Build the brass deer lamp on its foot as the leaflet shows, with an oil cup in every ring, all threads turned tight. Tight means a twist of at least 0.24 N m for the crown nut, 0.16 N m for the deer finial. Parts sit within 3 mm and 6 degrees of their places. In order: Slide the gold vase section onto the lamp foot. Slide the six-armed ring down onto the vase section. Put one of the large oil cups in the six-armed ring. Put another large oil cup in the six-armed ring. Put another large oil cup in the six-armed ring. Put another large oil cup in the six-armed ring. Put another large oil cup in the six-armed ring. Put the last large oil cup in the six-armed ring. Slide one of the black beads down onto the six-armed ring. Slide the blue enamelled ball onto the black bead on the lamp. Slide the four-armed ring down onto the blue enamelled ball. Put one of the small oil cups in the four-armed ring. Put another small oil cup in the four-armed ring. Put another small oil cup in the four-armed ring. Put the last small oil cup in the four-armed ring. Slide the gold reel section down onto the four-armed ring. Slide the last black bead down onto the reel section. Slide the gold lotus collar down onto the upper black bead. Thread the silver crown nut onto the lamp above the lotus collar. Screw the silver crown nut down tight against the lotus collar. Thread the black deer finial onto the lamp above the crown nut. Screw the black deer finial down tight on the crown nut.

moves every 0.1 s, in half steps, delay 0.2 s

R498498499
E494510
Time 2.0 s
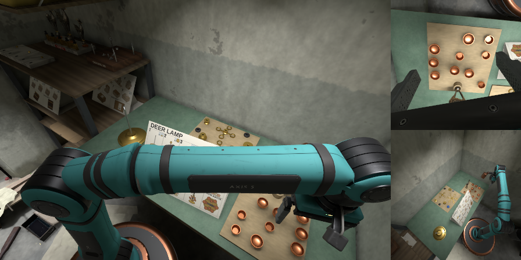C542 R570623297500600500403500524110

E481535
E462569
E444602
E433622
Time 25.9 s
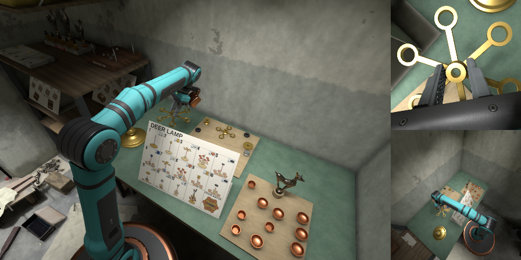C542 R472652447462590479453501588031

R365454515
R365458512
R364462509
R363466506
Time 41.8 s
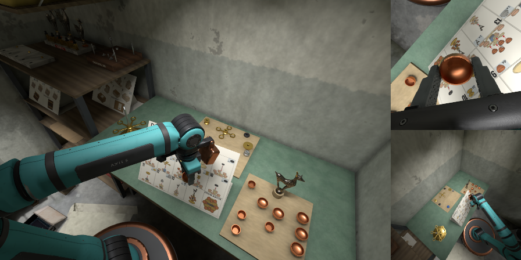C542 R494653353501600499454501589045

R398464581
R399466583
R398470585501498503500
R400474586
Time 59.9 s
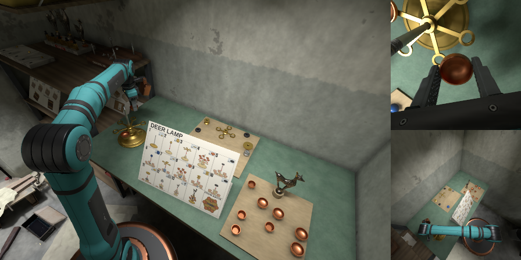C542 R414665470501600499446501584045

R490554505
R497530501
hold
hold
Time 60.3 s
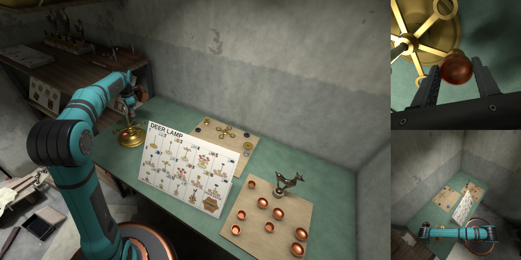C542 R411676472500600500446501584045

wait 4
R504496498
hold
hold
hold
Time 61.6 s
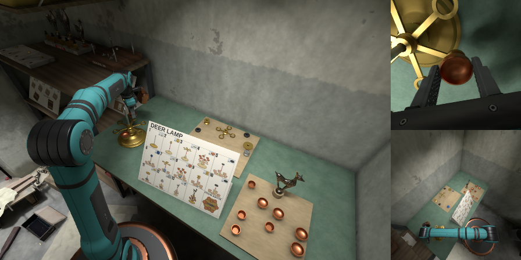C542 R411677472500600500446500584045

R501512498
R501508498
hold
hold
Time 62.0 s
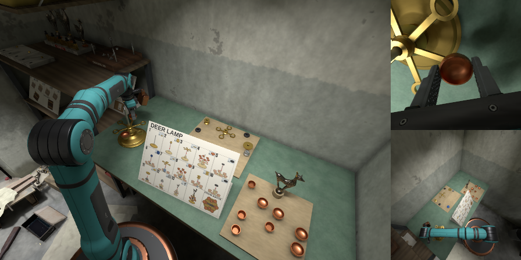C542 R411680472500600500446500584045

hold
R501498498500500500511
hold
hold
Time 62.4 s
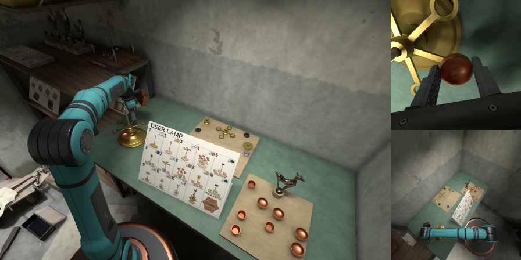C542 R411680472500600500446500584055

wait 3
R502490497
R506482494
R520468491
R537456486
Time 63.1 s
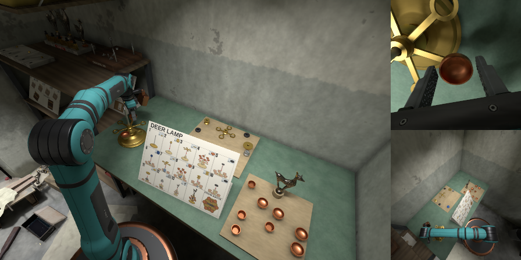C542 R412679472500600499446501584056

R567444476
R592438466
R609440458
R615446452
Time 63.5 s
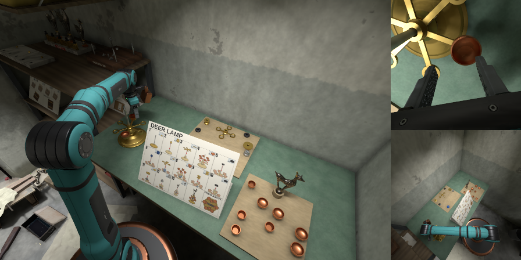C542 R421671468500600500446500584056

R618452449
R618456445
R619460443
R618462440500500500503
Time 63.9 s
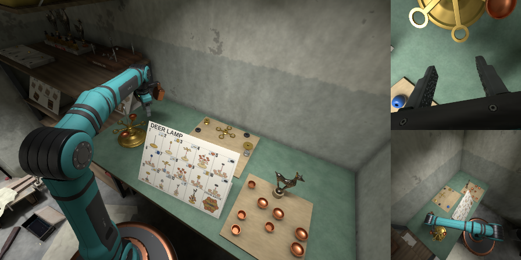C542 R442662460500600500447500585056

R618464437
R616466436
R617470435
R617472432499500497500
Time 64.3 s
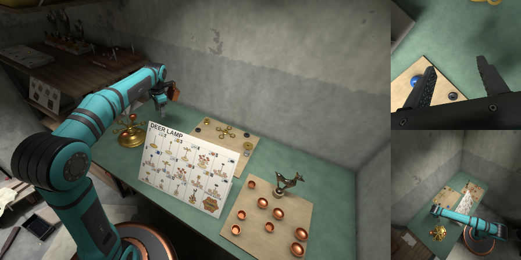C542 R462656450499600500447499585059

R616474429
R614474428
R614476428
R614478425
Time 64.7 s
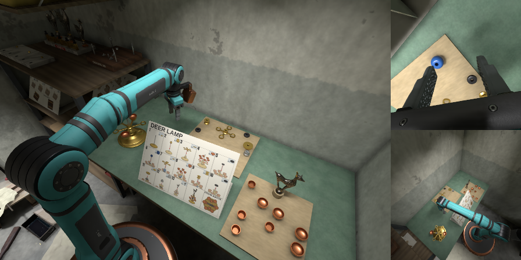C542 R482652438499600500447499585059

R612480424
R611480421
R610480420
R608484419499498497503
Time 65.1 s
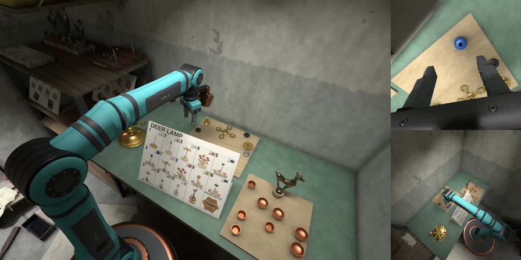C542 R500649427499600500447499585059

R607486416
R606488416
R607488414498500499500
R606490413
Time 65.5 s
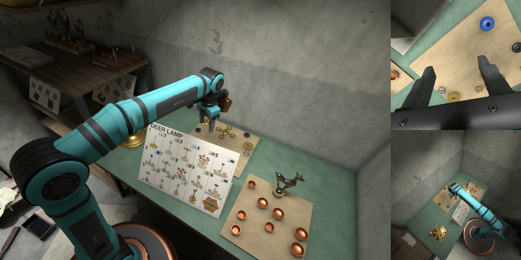C542 R519646413500600500446499584062

R605494411
R603496409
R600498407
R598500406
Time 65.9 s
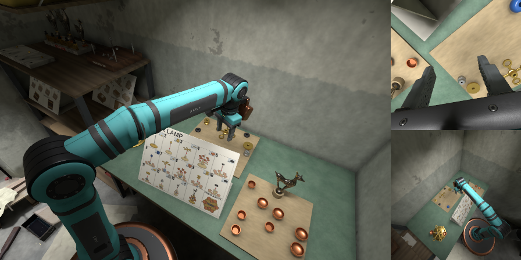C542 R540645396499600500446499584062

R598502406
R597504405
R595508404
R594512401
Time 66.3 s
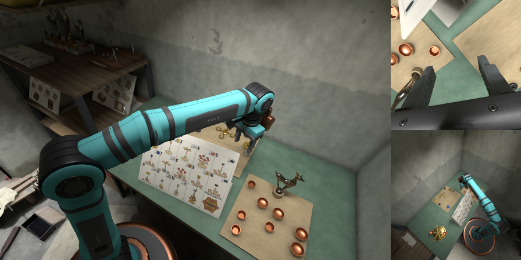C542 R557645379499600500446499584062

R593514400
R591518399
R588522400
R586528399
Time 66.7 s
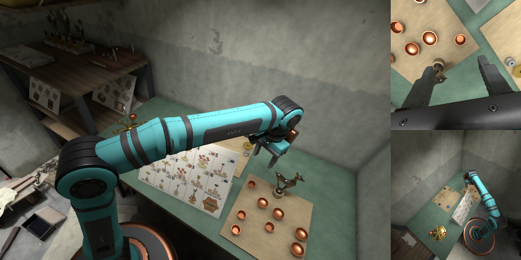C542 R573648362499600500446499584062

R584536399
R580540397
R576548399
R573556402
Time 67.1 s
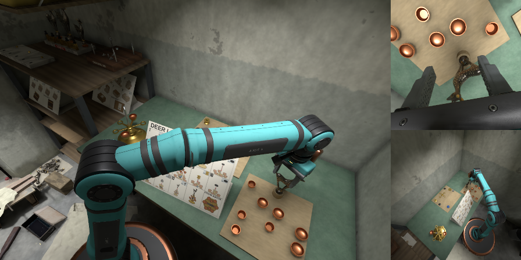C542 R588653345499600500446499584062

R568568406
R560578410
R552590419
R542600432
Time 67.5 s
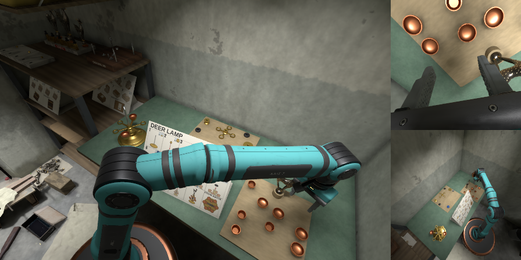C542 R601665328499600500446500584062

R530602450
R517594466
R506574483
R501550491
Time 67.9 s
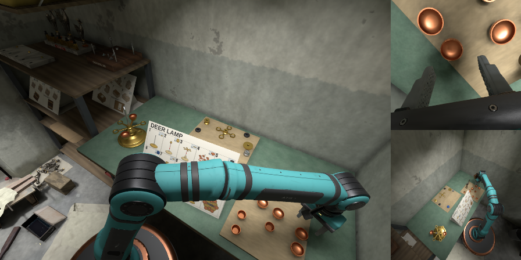C542 R607683318499600500446500584062

R499528497
hold
R498500499
hold
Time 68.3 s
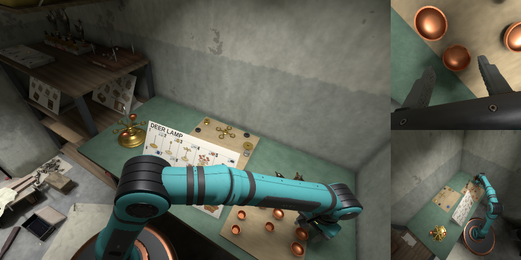C542 R608690317500600500446500584062

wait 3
R496498500
hold
hold
R497496498
hold
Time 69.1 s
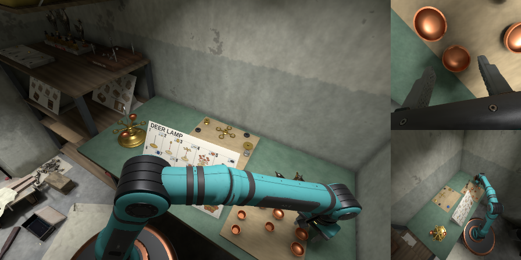C542 R607690317500600500446500584062

hold
R498504499
R498514499
R498526499
R497532498
R496532500
